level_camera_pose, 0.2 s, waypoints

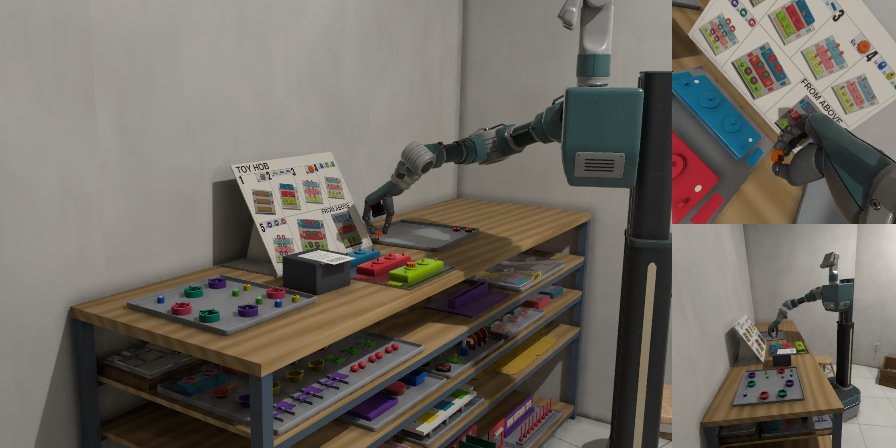R 117 409 1976, 1 100 1, -93 1 36, 15, tips 14 31 125, 25 61 126, 7 60 126, -10 41 60, -21 40 54. Base. Camera 484, 0 20 98, 100 0 0
R529602744501600501407501536015t500500500i500500500m500500500r500500500l500500500 B500500500

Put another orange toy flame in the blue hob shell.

R521602734501600500406501535000t503508498i499494498m500498499l501500500
